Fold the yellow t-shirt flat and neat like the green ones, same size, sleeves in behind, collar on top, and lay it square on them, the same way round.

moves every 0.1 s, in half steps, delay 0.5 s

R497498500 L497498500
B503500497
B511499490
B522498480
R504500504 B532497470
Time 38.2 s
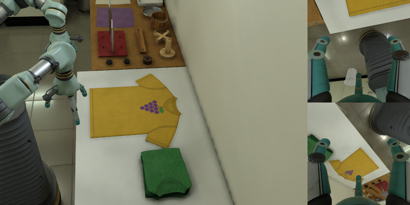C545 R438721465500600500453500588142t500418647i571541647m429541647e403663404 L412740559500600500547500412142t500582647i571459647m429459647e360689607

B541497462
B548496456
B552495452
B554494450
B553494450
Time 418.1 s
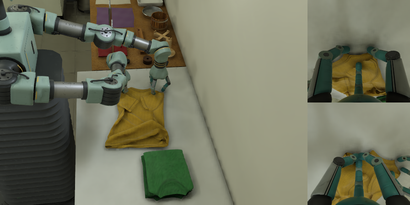C545 R480790566510596525599489501000t500494647i506502647m492506648e471716483 L524793573497600492600504507046t500530646i528484646m473484646e457716576

L489500494t500496500m504503500
Lt500496500m504503500
L487500495t500496500i497502501m504503500e501502510
L487500495t500496500m504503500e502498514
Lt500496500i497502501m504502500e502496517
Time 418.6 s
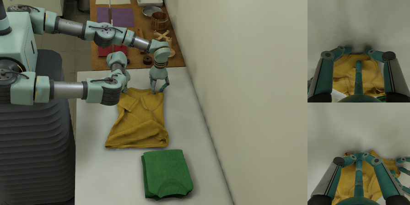C545 R480790566510596525599489501000t500494647i506502647m492506648e471716483 L524793572497600492600504507035t500523646i525486646m478487647e457717575

Lt500496500i496502500m505502500
L489500494t500496500i496502500m505503500
Lt500496500i496502500m505503500
Lt500496500i496501500m505503499
L490500498t500496500i496501500m505503499
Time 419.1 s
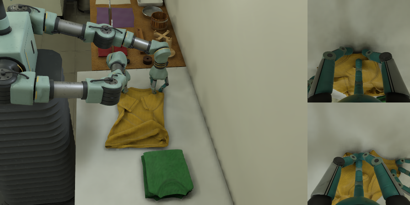C545 R480790566510596525599489501000t500494647i506502647m492506648e471716483 L524793572497600492600504507024t500517646i522488646m484491647e457716576

Lt500496500m505503499
Lt500496500i497502500m504503500
Lt500495500i497502501m504503500
Lt500494500i496502501m500501500
Lt500499499i496502500m500501499
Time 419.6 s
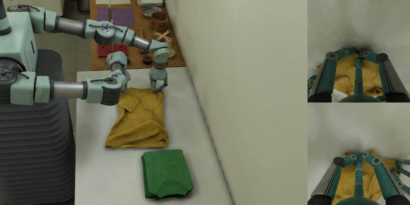C545 R480790566510596525599489501000t500494647i506502647m492506648e471716483 L523793571497600492600504507012t500511646i517491646m490494647e457715579

Li495503499
Li494503500
hold
R499490496499500499500 L490492495499500499500i495503500
R499482493496500498500 L490482493497500497500i494503499
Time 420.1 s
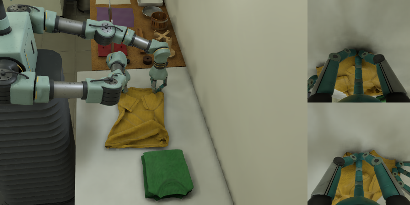C545 R480790566510596525599489501000t500494647i506502647m492506648e471716483 L524793571497600491600503507006t500508648i513493647m491493648e457715579

R499472490 L491470490495500494500i494503499
R498468489494500500500 L493458490495500491500i494503499
R496464487494500500500 L493452487493500490500t500496498i495503497m505503497
R496462487493500498500 L495450486493500490500t500490495i488507491m513508492
R498462489493500498500 L495452486495500491500t500484491i481511485m520512487
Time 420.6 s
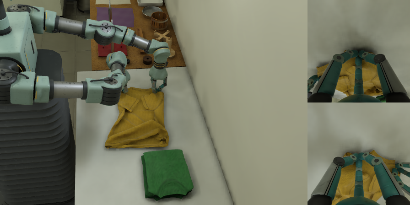C545 R480790566511596524599489501000t500494647i507502647m492506648e471715483 L523793571497600491600503507003t500509647i508496648m490494647e456713582

R499464487493500498500 L496456487495500491500t500483490i479512484m522513485
R498470489494500500500 L498460489495500494500
R499474490 L496466490495498494500
R499484493497500500500 L496476493
R499490496
